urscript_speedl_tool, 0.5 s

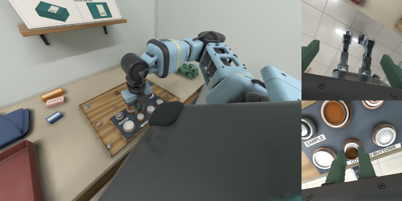R -53 359 297, -1 100 0, 82 1 57, 22. L -240 116 -82, 0 100 0, 51 0 86, 110. Base. Head -60 45. Camera 436, 0 71 70, 100 0 0

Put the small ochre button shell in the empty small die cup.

speedl(in_tool([-0.016, -0.002, 0.015, 0.00, 0.00, 0.00]), a=5) # right
rq_move(212) # right
speedl(in_tool([0.000, 0.000, 0.000, 0.00, 0.00, 0.00]), a=5) # left
rq_move(0) # left
set_base([0.000, 0.000, 0.000])
set_head([0.00, 0.00])
